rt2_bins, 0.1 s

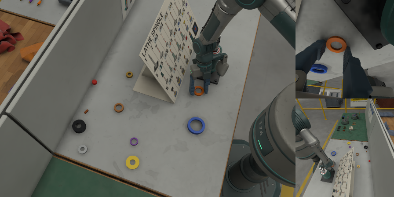R 327 -281 17, -15 35 -92, -98 -19 9, 51. Base. Camera 591 341 1116, 0 -46 -89, -100 -2 1

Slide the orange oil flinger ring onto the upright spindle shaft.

0 128 128 132 128 128 128 131 128 128 128
